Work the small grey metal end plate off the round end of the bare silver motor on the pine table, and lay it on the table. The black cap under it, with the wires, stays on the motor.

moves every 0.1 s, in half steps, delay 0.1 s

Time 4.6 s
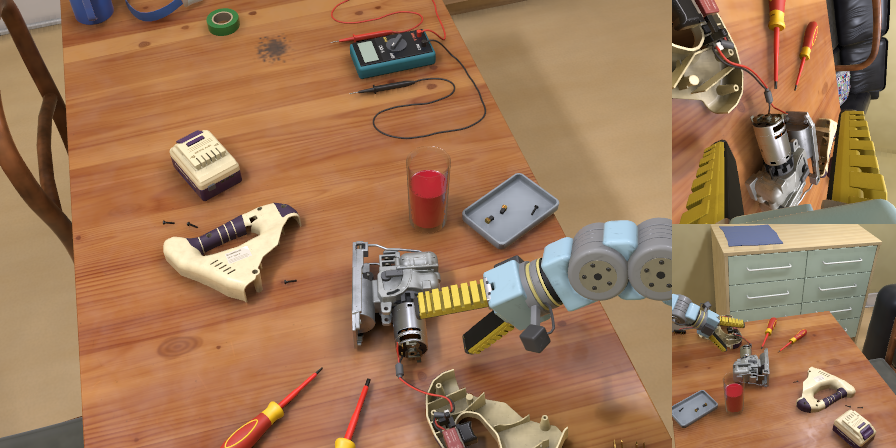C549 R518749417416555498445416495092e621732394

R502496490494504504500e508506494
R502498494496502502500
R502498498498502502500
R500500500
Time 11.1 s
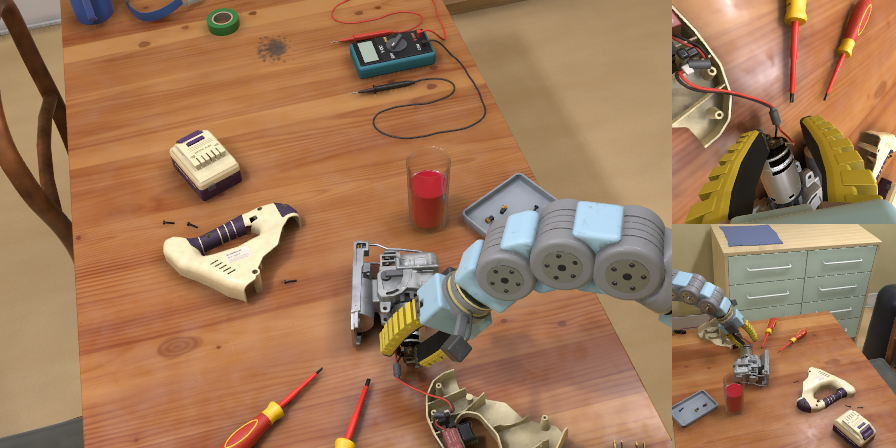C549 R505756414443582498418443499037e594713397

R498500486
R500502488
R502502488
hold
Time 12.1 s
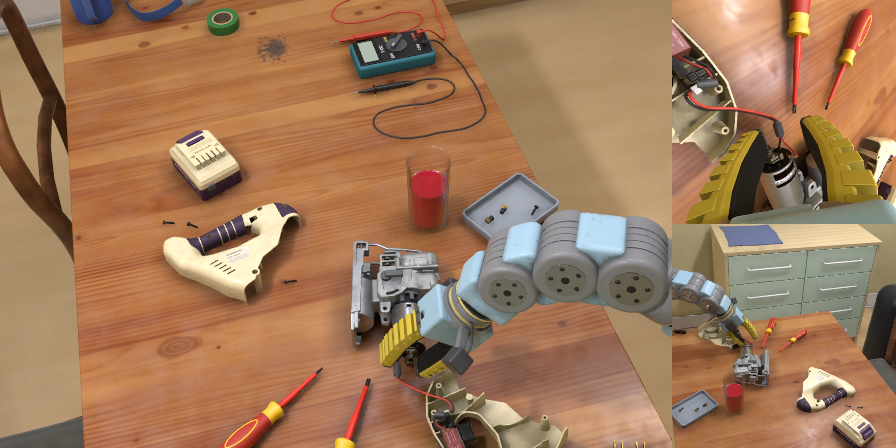C549 R505757410443582498418443499037e595715394

R492492508502500474500
R482486514502500472500
R490500516500500470500
R492500510500500476500
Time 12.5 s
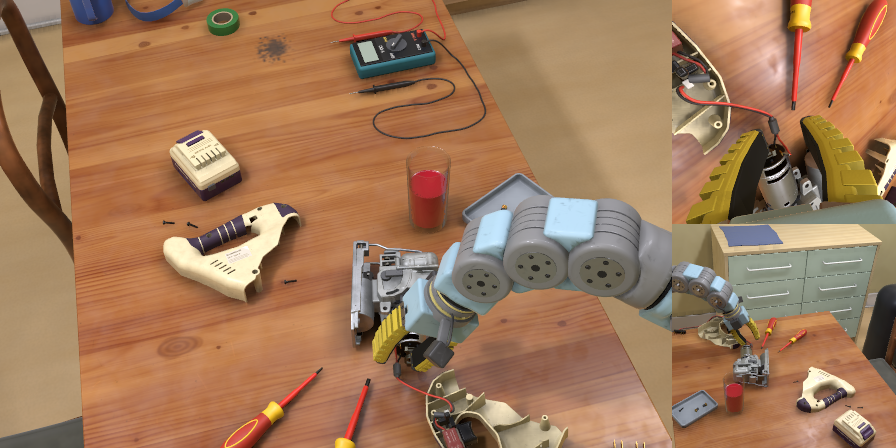C549 R502756413458591499409458498037e582700396

R496498506502500482500
R498502504502500486500
R496502504500500488500
R498500504500500488500
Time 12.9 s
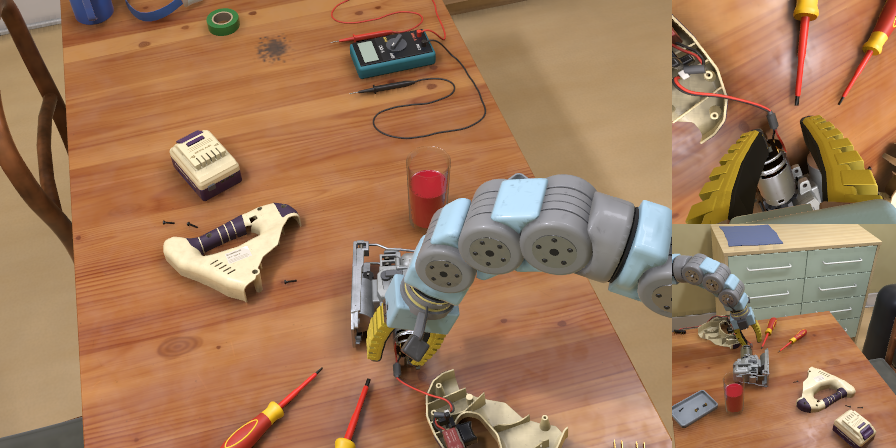C549 R501757414469595499405469498037e575691397

R500504504
R500504504
R504508502
R500506502
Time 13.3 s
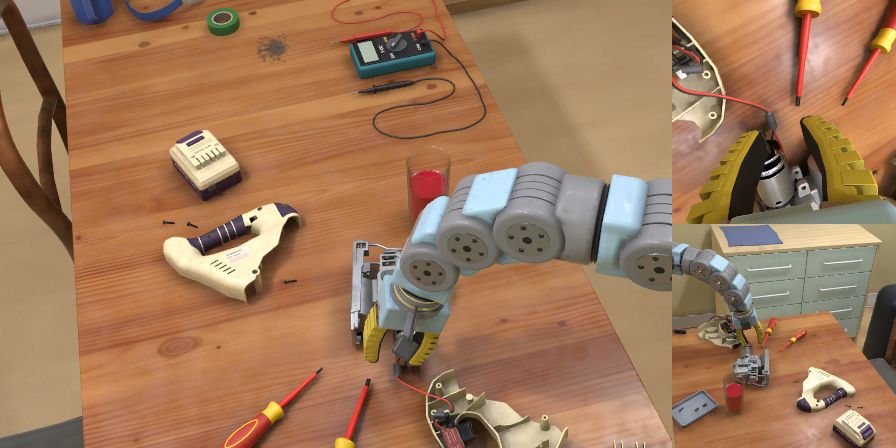C549 R501757414475597499403475498037e570680397

R500506498
R500502492
R502504488
R500500486
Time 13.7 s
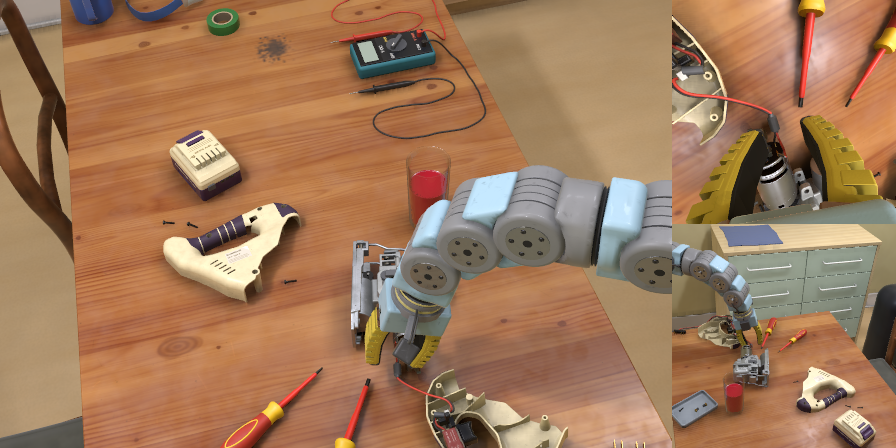C549 R501758413475597499403475498037e571683396

R502502486
R502502486
hold
hold
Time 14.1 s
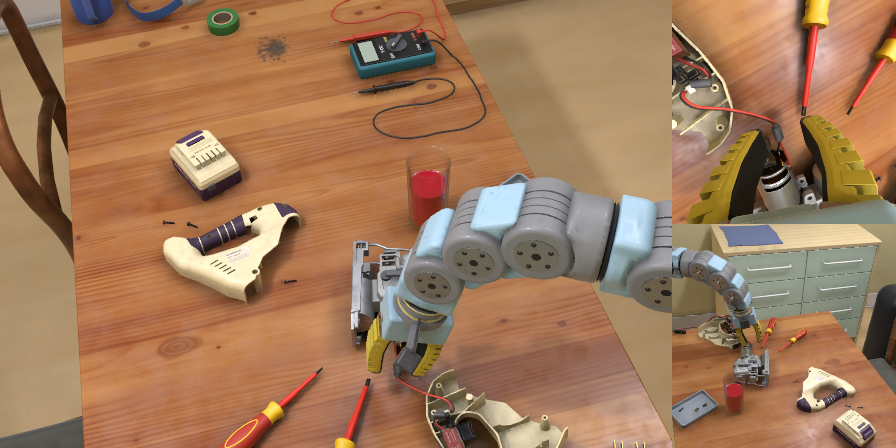C549 R501758410474597499403474498037e572686394

hold
R498488506
R496478514
R492482522
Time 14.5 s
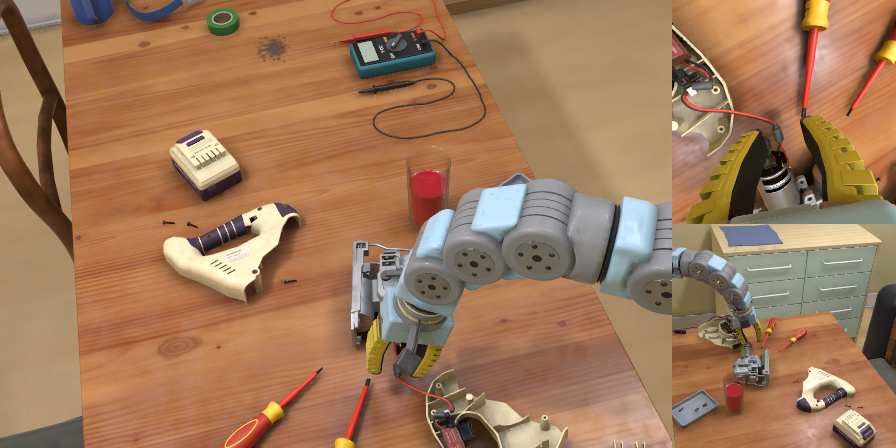C549 R501757411474597499403474498037e572685395

R494494522
R498500514
R502502504
R502508500
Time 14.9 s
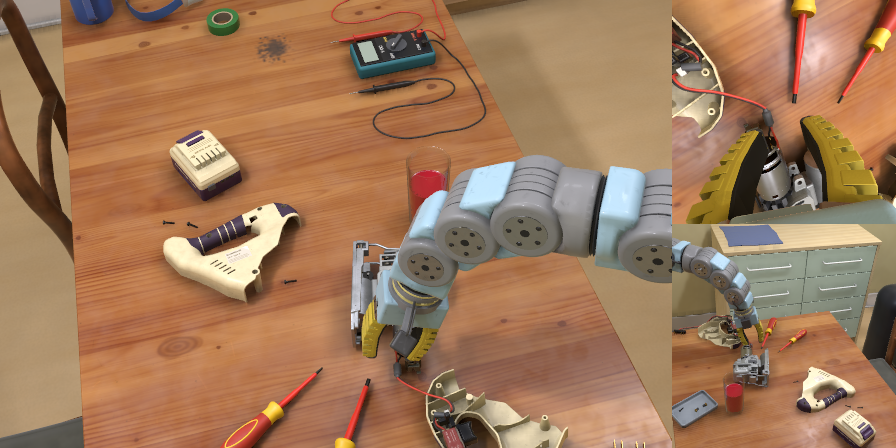C549 R500755415474597499403474498037e569677398

R500508500
R498500496e496484502
R502500492e492472498
R500498490e490470496
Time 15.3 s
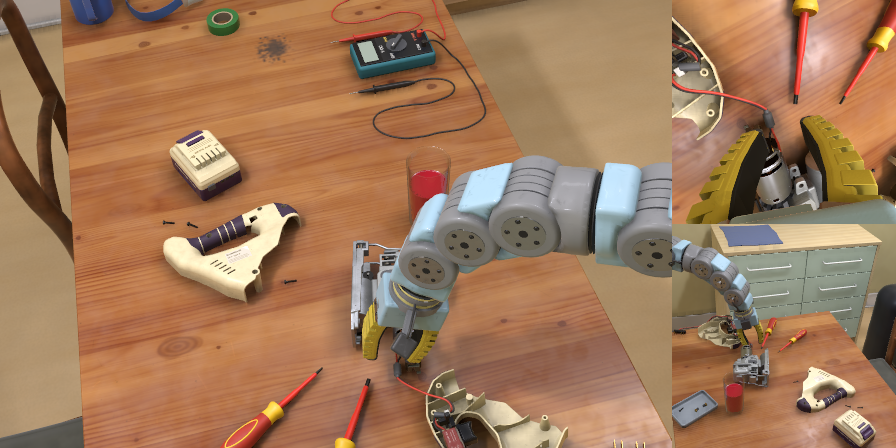C549 R500757414475597499403475498037e568673398

R498496490e494478496
R504500490
R502498490
R498496494
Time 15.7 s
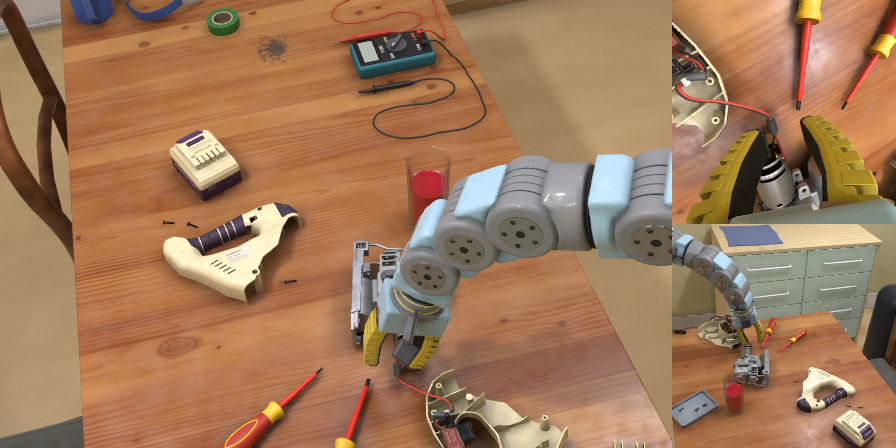C549 R501757412475597499403475498037e567670397

hold
hold
hold
hold
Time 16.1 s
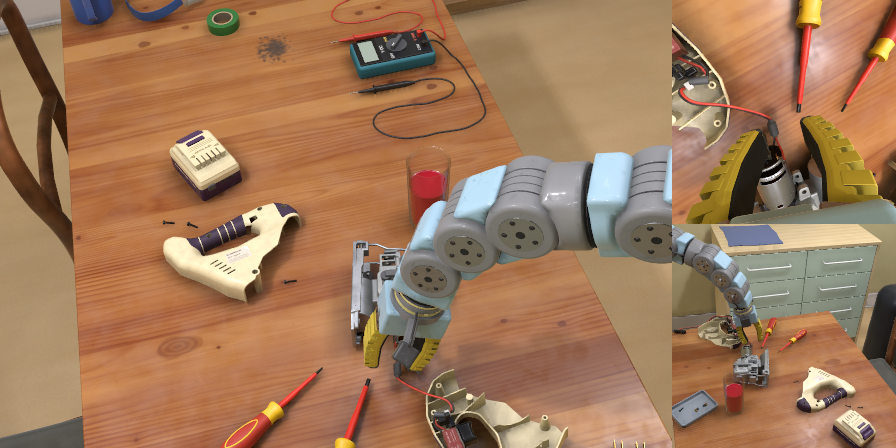C549 R501756411475597499403474498037e567669397

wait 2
R498500498e500506488
Re498510484
R500500502
R498498518502500500500
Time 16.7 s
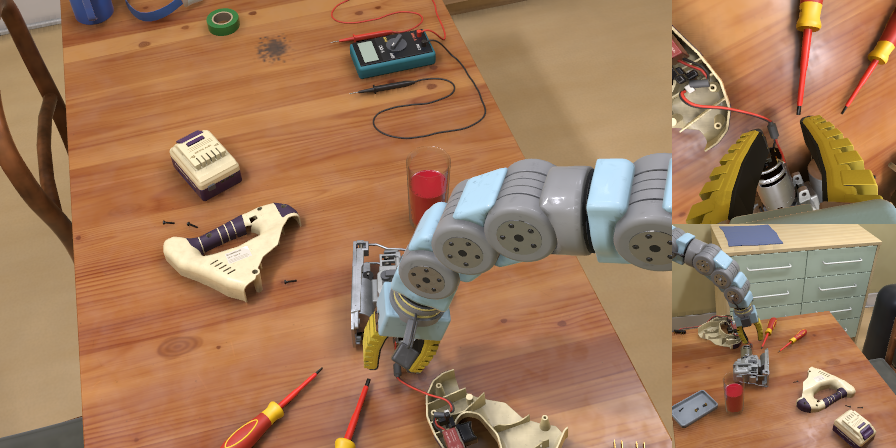C549 R501756411475597498403475498037e567670395

R496498522e516536520
R502504514e514532520
R502504510e510518508
R500506500e506508502
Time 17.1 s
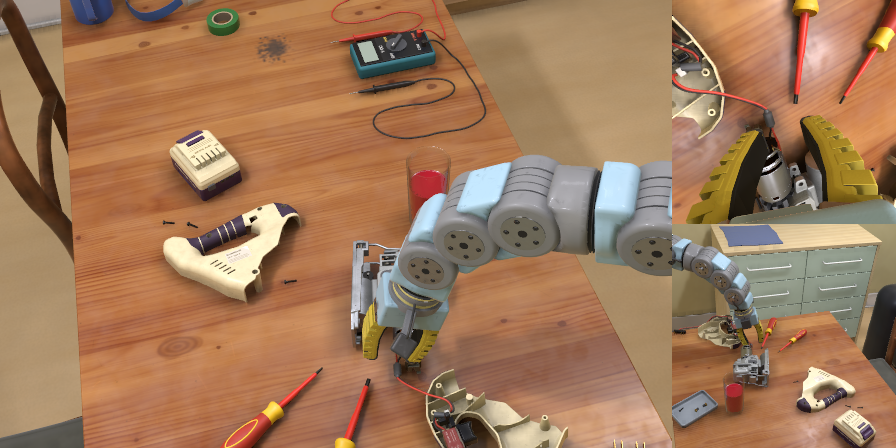C549 R500756415475597500403475498037e569676398

R502506502e500502502
R502504500e500500498
R500502498e500502496
R498502496e500500496
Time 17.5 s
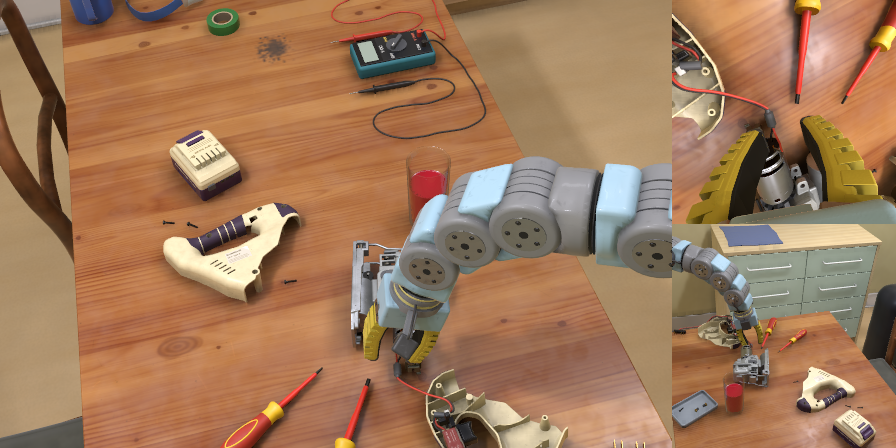C549 R501757414475597499403475498037e569677398

R498502492e498494498
R498502488e496484496
R500502486e494478494
R500502486
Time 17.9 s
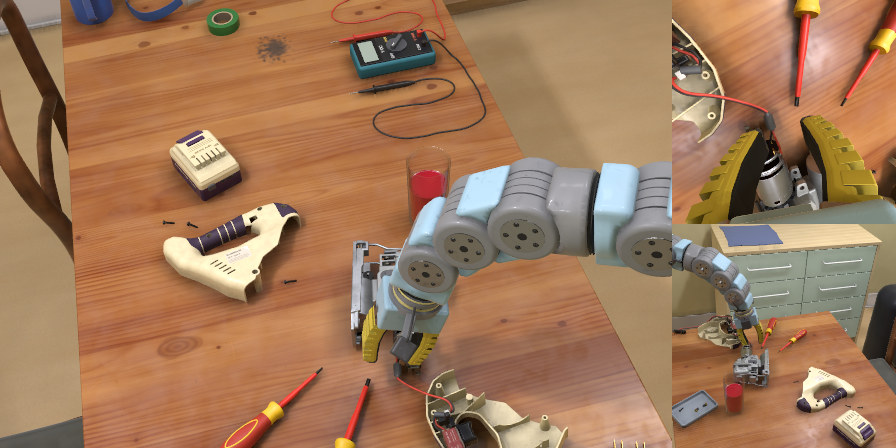C549 R500757413475597499403475498038e568673397

R500504488
R502504492
hold
hold
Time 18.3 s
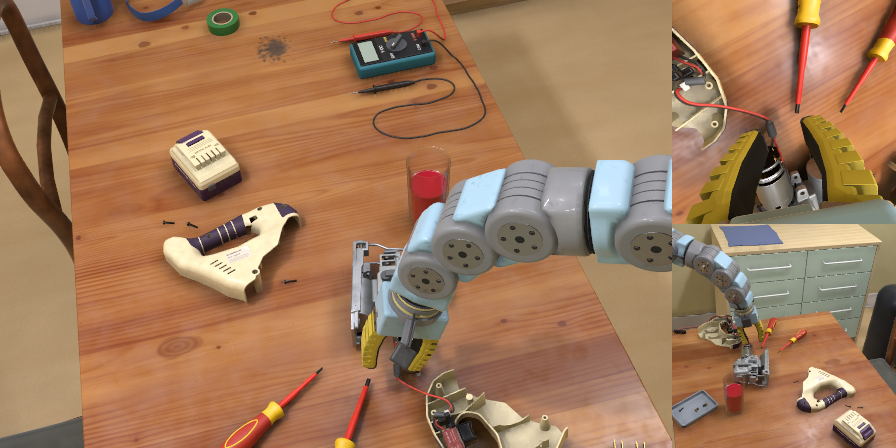C549 R500757411475597499403475498038e567671396

hold
R500500500
R500496500
R500492500
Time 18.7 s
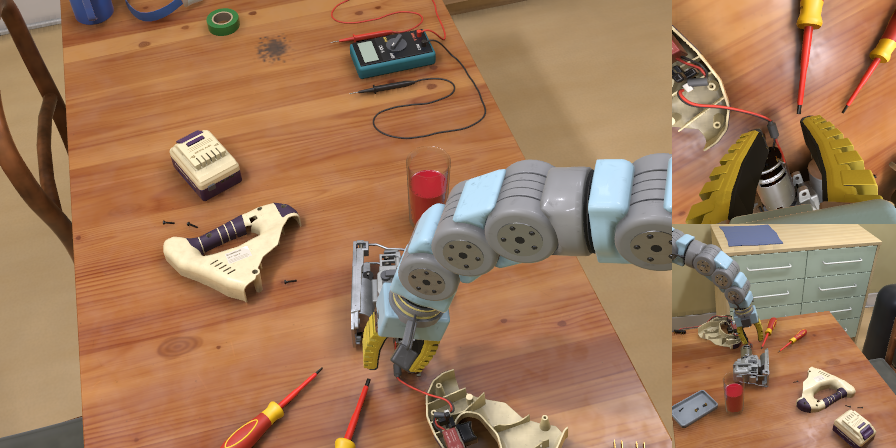C549 R501757411475597499403475498038e567670396

R500488500
R506490498498494506500
R518498502498490508500
R522498506498490508500
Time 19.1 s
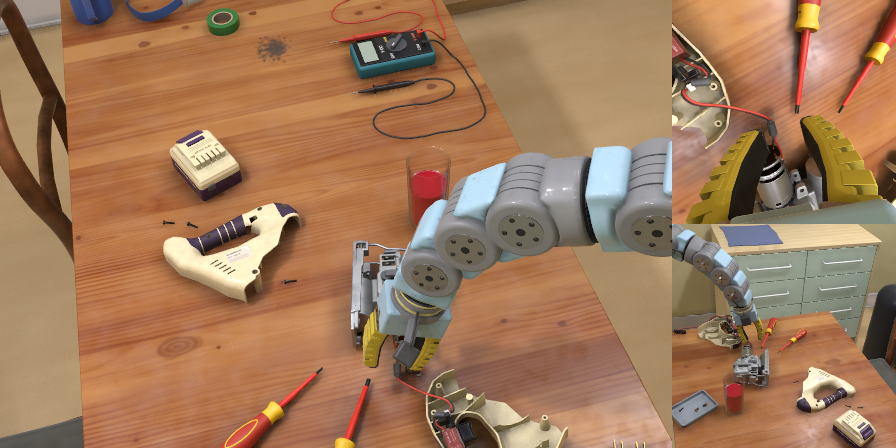C549 R502755411472596498404472495037e567661399

R522498506498490510500
R524504508498488512500
R528514512498482516500
R522524512498484514500e536518542
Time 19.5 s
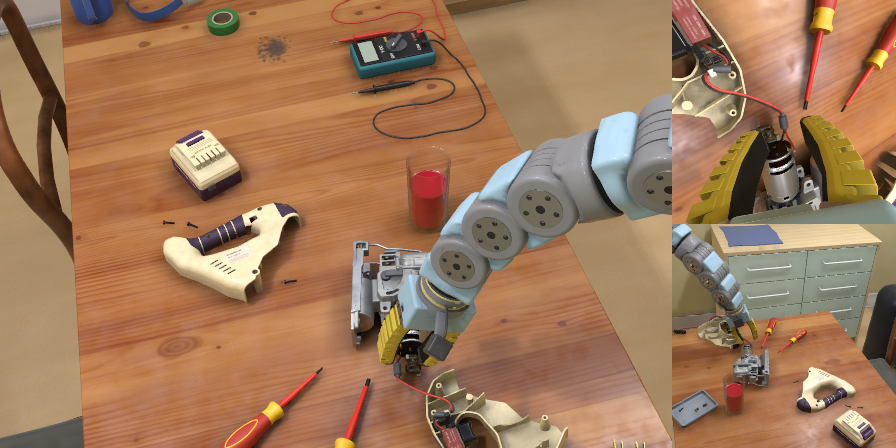C549 R506755412465593495407464488037e569656402

R506524508e530538530
R494524498498496504500e524544520
R494524490e516540512
R494516494
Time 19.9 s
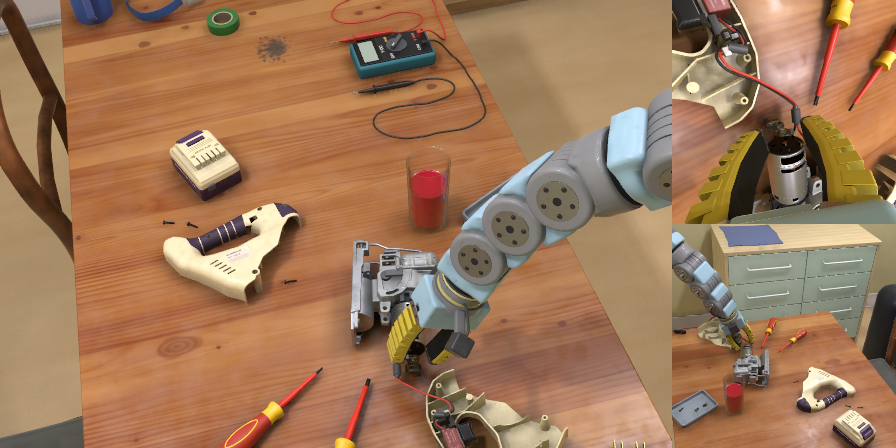C549 R508759414460591493411459482037e574661408

R494502500
hold
hold
R500500498500500500476
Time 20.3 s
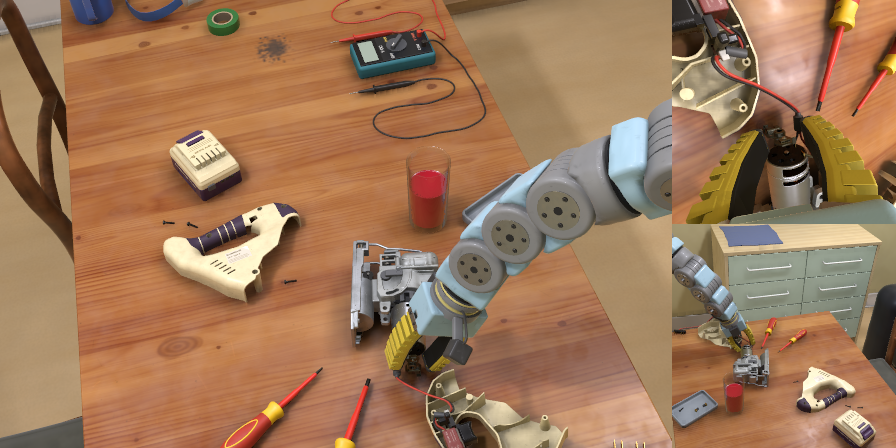C549 R507762413459591492411458482037e575664409

hold
hold
hold
hold
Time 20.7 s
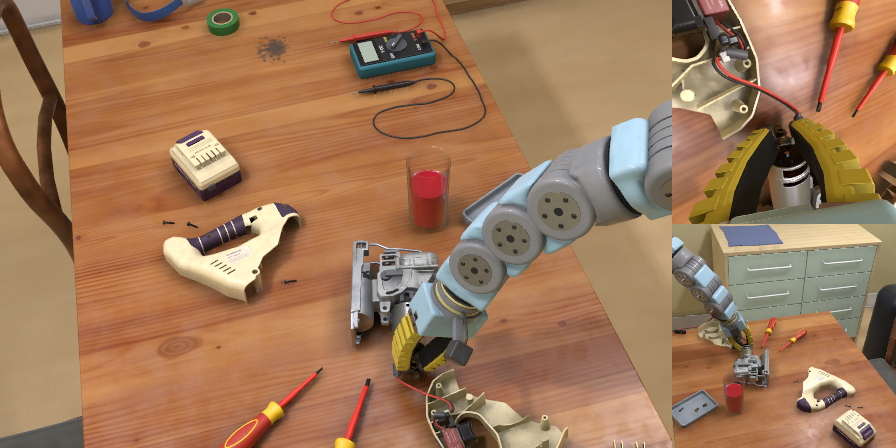C549 R507761413459591492411458482015e574664408

hold
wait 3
R500492498
R500482498e508490502
R504466500e514480504
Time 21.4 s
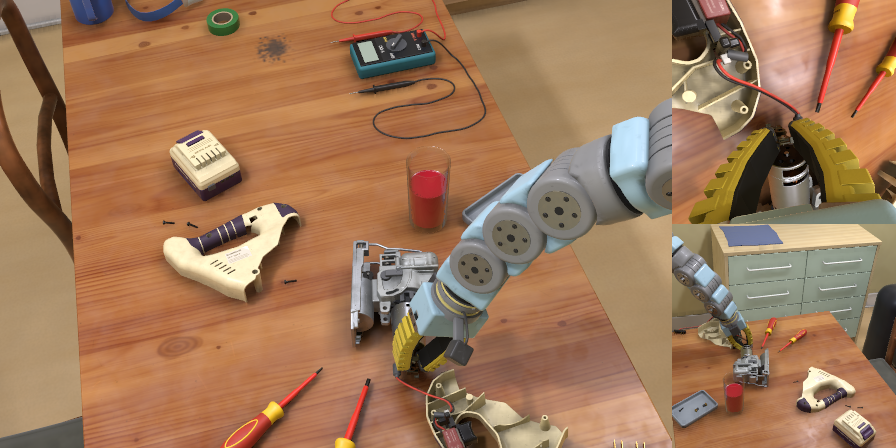C549 R507760413459591492411458482015e574663408

R510460500e520470504
R508474500
hold
hold
